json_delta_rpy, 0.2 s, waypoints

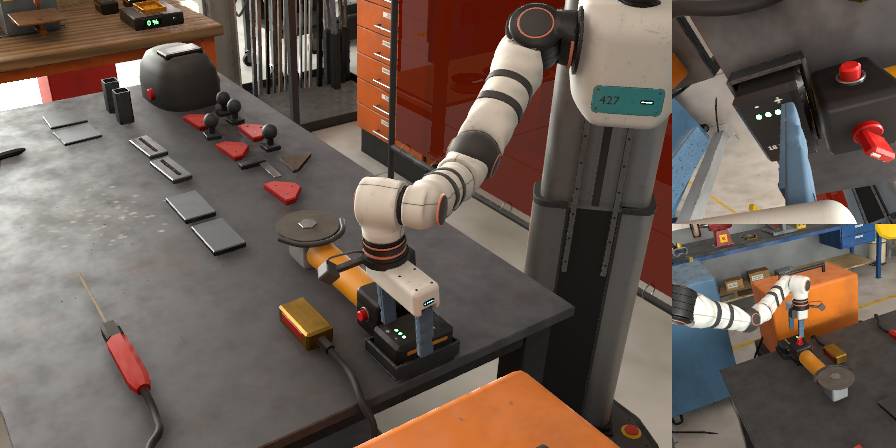R 506 -341 78, -8 7 -99, -71 -71 1, 81. Camera 1432 -191 776, -84 -21 -50, -24 97 -2

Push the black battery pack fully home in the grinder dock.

{"arm": {"position": {"x": -1.3, "y": -24.6, "z": -2.1}, "rotation": {"roll": 0.0, "pitch": -0.1, "yaw": 0.0}}}
